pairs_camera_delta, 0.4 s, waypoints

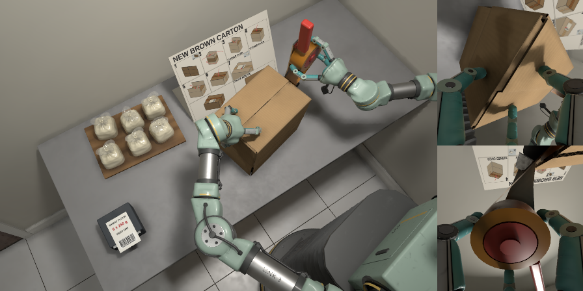R 287 -305 1137, -72 -64 29, -57 29 -77, 99, tips 0 -58 147, 53 26 147, -50 26 147. L 75 -57 1146, 41 -7 91, -34 -94 8, 97, tips 0 61 146, 47 -27 147, -50 -23 146. Base. Camera 1252, 0 -40 -92

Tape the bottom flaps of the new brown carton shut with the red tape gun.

R: position x=-15 y=+3 z=-32 rotation rx=+4.0 ry=+3.3 rz=-2.1 grip=-15 thumb thumb_x=-1 thumb_y=+31 thumb_z=-4 index index_x=-39 index_y=-10 index_z=-6 middle middle_x=+35 middle_y=-30 middle_z=-11 | L: position x=+1 y=+4 z=+9 rotation rx=-1.2 ry=-0.8 rz=+0.1 grip=-15 thumb thumb_x=+0 thumb_y=-5 thumb_z=+0 index index_x=-2 index_y=+1 index_z=+0 middle middle_x=+5 middle_y=-3 middle_z=+1 | base forward=+0 left=+0 turn_left=+0.0
